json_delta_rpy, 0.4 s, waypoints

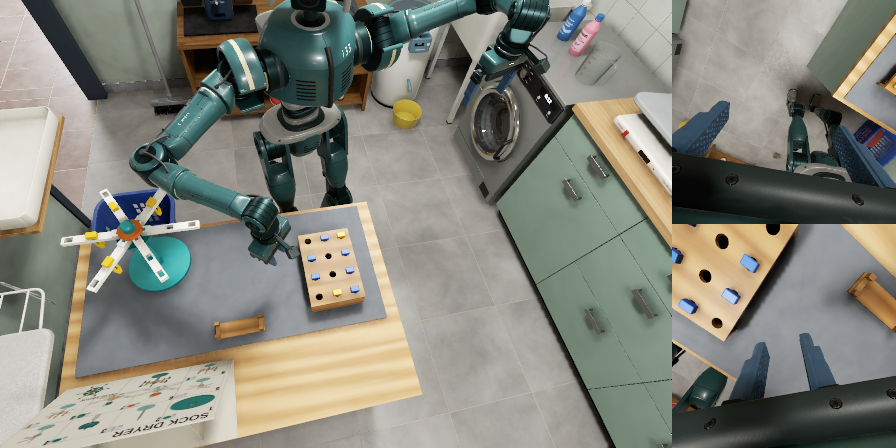R 464 -319 196, 5 9 -100, 54 -84 -4, 34. L 414 302 463, 0 0 -100, 0 -100 0, 110. Base. Camera 847 -429 1070, -39 29 -87, 49 87 7

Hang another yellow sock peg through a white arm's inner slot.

{"right": {"position": {"x": 88.7, "y": 75.3, "z": -47.2}, "rotation": {"roll": -3.8, "pitch": 1.5, "yaw": 26.0}}, "left": {"position": {"x": 0.0, "y": 0.0, "z": -0.1}}}
